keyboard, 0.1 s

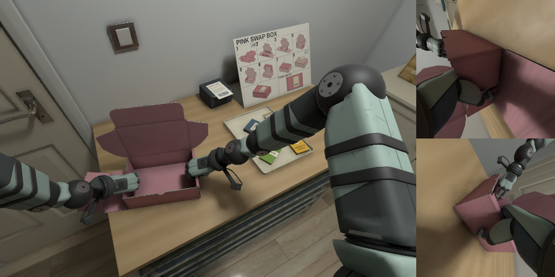R -39 605 358, -14 96 25, -99 -11 -13, 3, tips 11 32 103, 14 47 104, 4 48 105, -11 51 101. L -258 617 345, -19 75 64, -98 -11 -17, 0, tips 11 -30 104, 18 -39 105, 6 -40 103, -10 -40 101. Base. Head -14 49. Camera 636, 0 75 66, 100 0 0

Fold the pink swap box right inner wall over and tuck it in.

R> x3 L> thumb 0 2 2 index 0 0 1
